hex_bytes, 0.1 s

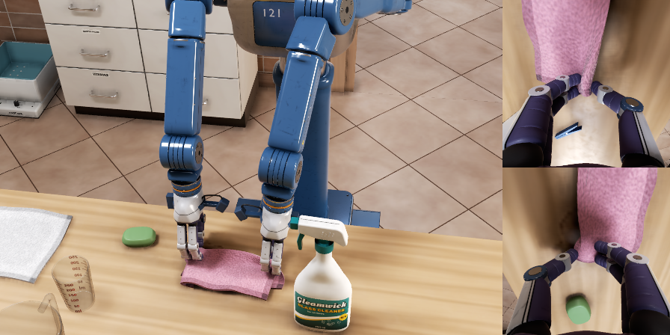R -167 1089 1004, 3 99 -16, -19 -15 -97, 23, tips 0 -21 146, 12 20 147, -12 20 147. L -5 1091 959, -9 99 -11, 19 13 97, 13, tips 0 14 146, 12 -14 147, -12 -18 148. Camera 1113, -3 66 75, 100 5 0

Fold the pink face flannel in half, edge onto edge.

7F68007F9800800800FA68008297F18007DE7EF8007D97F3800800800800800800FFF800800800800815808800800800
